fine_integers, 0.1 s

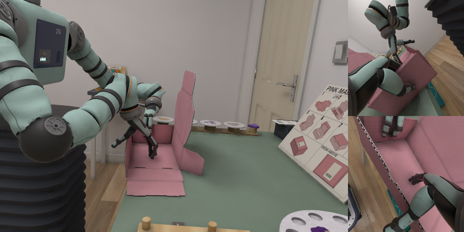R 368 -52 827, -29 -12 -95, 88 36 -31, 81, tips 15 -22 97, 18 100 98, 3 102 98. L 393 113 838, 2 -32 -95, -4 95 -32, 5, tips 15 -28 104, 22 -45 105, 4 -45 104. Base. Camera 480 -812 1117, 1 98 -21, 100 1 8
36755,-5201,82720,-16407,-24428,3932,8060,1466,-2203,9657,1819,10031,9779,320,10163,9817,39350,11279,83842,-671,30903,-5041,470,1471,-2758,10366,2207,-4496,10489,384,-4481,10376,0,0,0

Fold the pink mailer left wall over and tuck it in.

36484,-5310,81933,-16159,-24182,4343,8060,1425,-2135,9686,1814,9956,9763,506,9791,10141,39386,11275,83949,-635,30927,-5059,17,1671,-5258,9266,1607,-2796,9589,384,-3881,10076,-5,-4,1
